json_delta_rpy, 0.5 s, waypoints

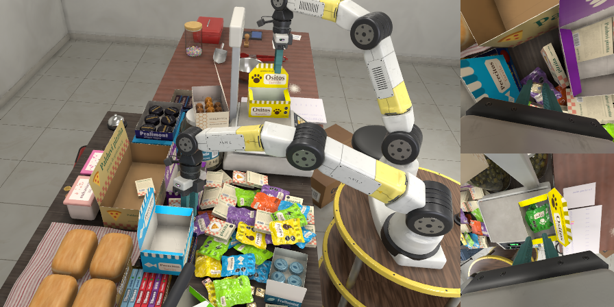R 521 -469 311, -1 14 -99, 8 -99 -14, 26. L 785 98 51, 1 26 -96, -53 -82 -23, 27. Camera 600 996 1046, 5 -78 -63, -100 -9 3

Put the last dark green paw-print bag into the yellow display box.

{"right": {"position": {"x": -0.1, "y": 0.3, "z": 0.1}, "rotation": {"roll": -0.7, "pitch": -0.3, "yaw": 0.0}}, "left": {"position": {"x": -4.1, "y": 1.4, "z": -12.0}, "rotation": {"roll": 1.1, "pitch": -0.2, "yaw": 5.8}, "grip": 0.23}}
